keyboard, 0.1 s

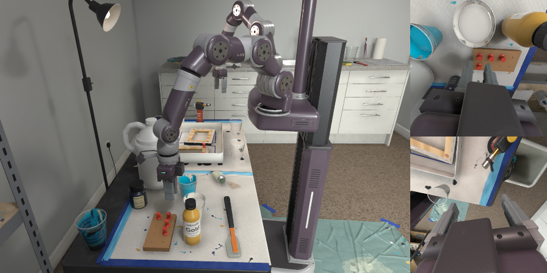R 83 409 1636, -1 100 1, -38 -1 93, 94. L -123 530 742, -1 100 0, -18 0 -98, 25. Base. Camera 648, -1 41 91, 100 2 0

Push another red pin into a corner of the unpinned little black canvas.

L> a5 f14 s19 q2
